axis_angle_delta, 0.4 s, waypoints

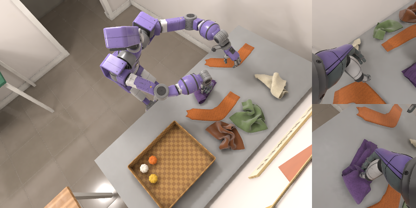R 559 56 31, -10 -42 -90, 21 87 -44, 5, tips 15 37 124, 21 56 126, 4 57 125, -13 56 122. L 656 278 135, 0 1 -100, -99 16 0, 47, tips 15 -16 124, 21 -78 125, 4 -78 125, -13 -78 122. Base. Camera 812 -579 1311, -36 28 -89, 85 50 -19

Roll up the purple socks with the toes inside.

right position: 0.2 1.2 2.5; rotation: 0.98 -0.21 0.05 3.9; gripper: 1.6; thumb: 0.0 -0.4 0.0; index: 0.0 0.6 0.0; middle: 0.0 0.5 0.0; ring: 0.0 0.5 0.0
left position: 0.0 0.0 0.0; gripper: 4.7; thumb: 0.0 0.0 -0.1; index: 0.0 -0.1 0.0; middle: 0.0 0.0 0.0; ring: 0.0 0.0 0.0
base: 0.0 0.0 0.0
